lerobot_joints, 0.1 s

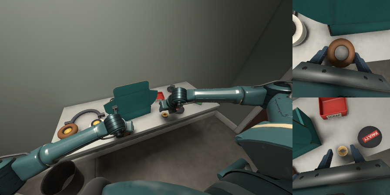R joints 79 70 -96 120 -131 66 73, 474 -319 58, 49 -10 -86, -21 -98 0, 56. L joints 60 12 -82 100 -146 82 66, 465 -52 17, 47 -16 -87, -31 -95 0, 82. Torso joints 358. Base. Head -23 38. Camera 109 -34 498, 73 -31 -61, -39 -92 0
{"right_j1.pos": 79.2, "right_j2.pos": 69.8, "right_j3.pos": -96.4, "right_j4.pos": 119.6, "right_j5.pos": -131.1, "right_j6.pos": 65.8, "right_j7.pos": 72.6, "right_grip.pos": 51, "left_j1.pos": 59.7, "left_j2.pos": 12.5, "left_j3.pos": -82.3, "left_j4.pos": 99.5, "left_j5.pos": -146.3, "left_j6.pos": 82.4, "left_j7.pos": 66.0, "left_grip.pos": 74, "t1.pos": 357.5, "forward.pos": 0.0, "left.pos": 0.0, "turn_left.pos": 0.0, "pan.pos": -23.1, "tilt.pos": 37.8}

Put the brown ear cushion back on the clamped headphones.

{"right_j1.pos": 79.2, "right_j2.pos": 69.8, "right_j3.pos": -96.4, "right_j4.pos": 119.6, "right_j5.pos": -131.1, "right_j6.pos": 65.8, "right_j7.pos": 72.6, "right_grip.pos": 51, "left_j1.pos": 59.7, "left_j2.pos": 12.5, "left_j3.pos": -82.2, "left_j4.pos": 99.6, "left_j5.pos": -146.3, "left_j6.pos": 82.4, "left_j7.pos": 66.0, "left_grip.pos": 56, "t1.pos": 357.5, "forward.pos": 0.0, "left.pos": 0.0, "turn_left.pos": 0.0, "pan.pos": -23.0, "tilt.pos": 37.8}
